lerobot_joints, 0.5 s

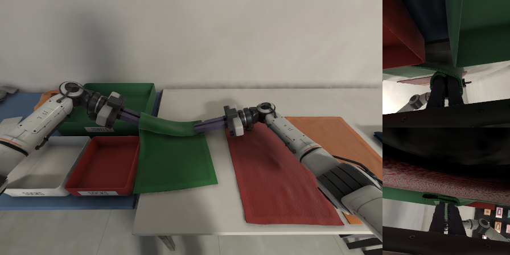R joints 50 20 -42 49 -65 75 -90, 578 -24 844, 0 95 -31, -100 -1 -1, 7. L joints 53 38 -43 64 -67 82 -79, 559 150 882, 0 -86 -52, 100 0 0, 7. Torso joints 315. Base. Head 0 46. Camera 150 0 1286, 70 0 -72, 0 -100 0
{"right_j1.pos": 50.3, "right_j2.pos": 19.6, "right_j3.pos": -42.3, "right_j4.pos": 48.7, "right_j5.pos": -64.5, "right_j6.pos": 74.8, "right_j7.pos": -90.2, "right_grip.pos": 6, "left_j1.pos": 53.5, "left_j2.pos": 37.7, "left_j3.pos": -43.4, "left_j4.pos": 63.6, "left_j5.pos": -67.4, "left_j6.pos": 81.9, "left_j7.pos": -79.1, "left_grip.pos": 6, "t1.pos": 315.3, "forward.pos": 0.0, "left.pos": 0.0, "turn_left.pos": 0.0, "pan.pos": 0.1, "tilt.pos": 45.8}

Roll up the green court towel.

{"right_j1.pos": 49.3, "right_j2.pos": 22.4, "right_j3.pos": -41.7, "right_j4.pos": 50.0, "right_j5.pos": -63.9, "right_j6.pos": 76.0, "right_j7.pos": -90.1, "right_grip.pos": 7, "left_j1.pos": 53.6, "left_j2.pos": 37.8, "left_j3.pos": -43.3, "left_j4.pos": 63.2, "left_j5.pos": -67.3, "left_j6.pos": 82.3, "left_j7.pos": -79.4, "left_grip.pos": 7, "t1.pos": 315.0, "forward.pos": 0.0, "left.pos": 0.0, "turn_left.pos": 0.0, "pan.pos": 0.1, "tilt.pos": 45.7}
